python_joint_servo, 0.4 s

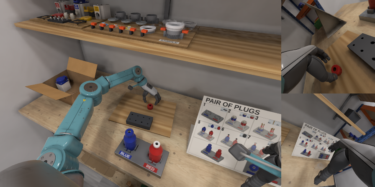R joints 116 21 -51 100 70 -113 66, 491 -75 342, 9 11 -99, 99 6 10, 96, tips 15 -12 123, 21 106 124, 4 106 125. L joints 113 57 -112 49 136 -68 -66, 599 459 66, 0 0 -100, -65 76 -1, 53, tips 15 -13 124, 21 -80 125, 4 -81 125. Torso joints 246. Base. Camera 202 -31 668, 42 64 -65, 84 -55 0
right.servo_j([2.022, 0.369, -0.896, 1.738, 1.226, -1.972, 1.156])
right.gripper.move(0.096)
right.move_thumb(0.015, -0.012, 0.123)
right.move_index(0.021, 0.106, 0.124)
right.move_middle(0.004, 0.106, 0.125)
left.servo_j([1.968, 0.988, -1.948, 0.863, 2.377, -1.185, -1.152])
left.gripper.move(0.053)
left.move_thumb(0.015, -0.013, 0.124)
left.move_index(0.021, -0.080, 0.125)
left.move_middle(0.004, -0.081, 0.125)
torso.move(0.246)
base.move(0.000, 0.000, 0.000)

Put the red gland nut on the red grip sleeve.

left.servo_j([1.894, 0.992, -1.925, 0.862, 2.386, -1.141, -1.188])
left.gripper.move(0.048)
left.move_thumb(0.015, -0.017, 0.124)
left.move_index(0.021, -0.077, 0.125)
left.move_middle(0.004, -0.078, 0.125)
